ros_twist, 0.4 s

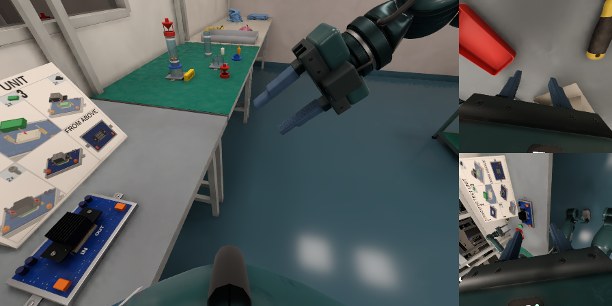R 379 -73 1086, 0 71 -70, -1 -70 -71, 56. L 155 652 889, 12 -24 -96, 89 45 0, 56. Base. Head 0 43. Camera 112 0 1249, 73 0 -68, 0 -100 0

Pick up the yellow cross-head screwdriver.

right_twist: {linear: {x: 0.000, y: 0.000, z: 0.000}, angular: {x: 0.00, y: 0.00, z: 0.00}}
right_gripper: {position: 0.056}
left_twist: {linear: {x: 0.041, y: 0.208, z: 0.003}, angular: {x: 0.39, y: 0.27, z: 0.43}}
left_gripper: {position: 0.056}
cmd_vel: {linear: {x: 0.000, y: 0.000}, angular: {z: 0.000}}
head: {pan: 0.00, tilt: 0.00}
